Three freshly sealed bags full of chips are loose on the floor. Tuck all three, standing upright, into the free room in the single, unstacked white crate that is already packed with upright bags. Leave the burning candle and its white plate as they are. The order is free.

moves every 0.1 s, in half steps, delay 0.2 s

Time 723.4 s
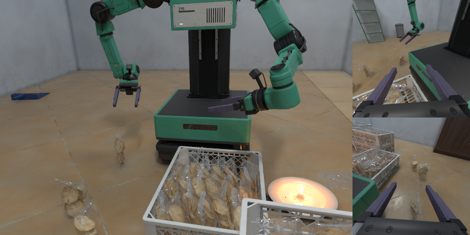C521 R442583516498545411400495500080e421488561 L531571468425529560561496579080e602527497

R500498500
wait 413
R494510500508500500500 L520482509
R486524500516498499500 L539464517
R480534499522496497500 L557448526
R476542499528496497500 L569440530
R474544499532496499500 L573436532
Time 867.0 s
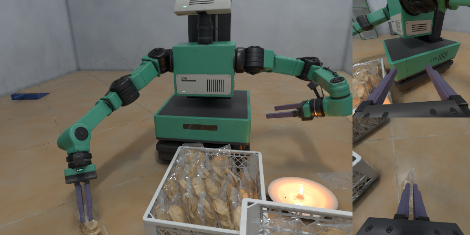C521 R434625393517582445404500471008e449561492 L588589493425529560561496579080e637556530

hold
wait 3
R500492500
R500476500
R500460500
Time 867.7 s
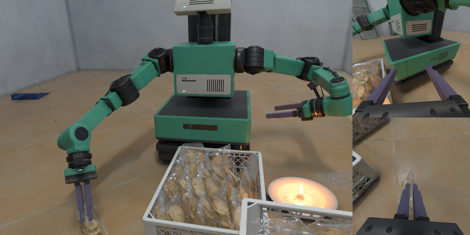C521 R434625393517582445404500471008e449561492 L588589493425529560561496579080e637556530

R500444502
R502442502
R500450502
R500464500
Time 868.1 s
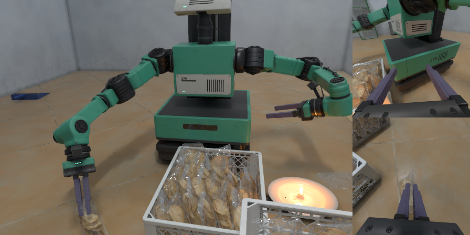C521 R434619393516582445404500471008e443559494 L588589493425529560561496579080e637556530

hold
hold
hold
hold
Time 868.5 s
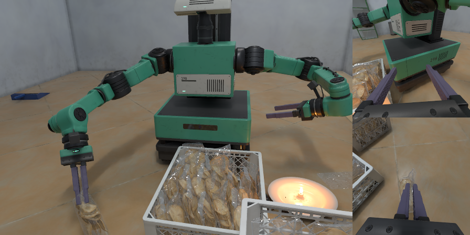C521 R434610393516582445404500471008e441556496 L588589493425529560561496579080e637556530

hold
R500496502
hold
hold
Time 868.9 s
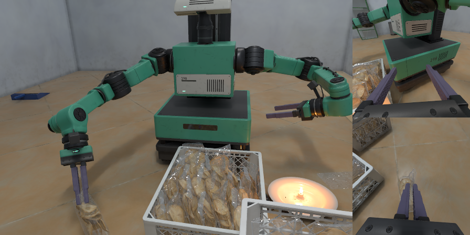C521 R434610393517582445404500471008e441556495 L588589493425529560561496579080e637556530

hold
hold
hold
hold
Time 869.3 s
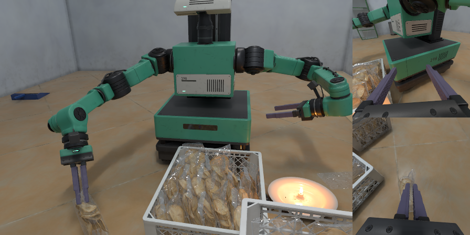C521 R434610393517582445404500471008e441556496 L588589493425529560561496579080e637556530

hold
hold
hold
hold
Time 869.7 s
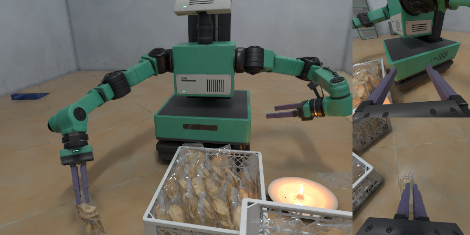C521 R434610393517582445404500471008e441556496 L588589493425529560561496579080e637556530

hold
hold
hold
hold
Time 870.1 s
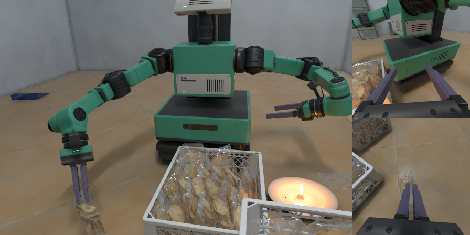C521 R434610393517582445404500471008e441556496 L588589493425529560561496579080e637556530

hold
R520478509500496502500
R539458521500490502500
R555442530500486502500
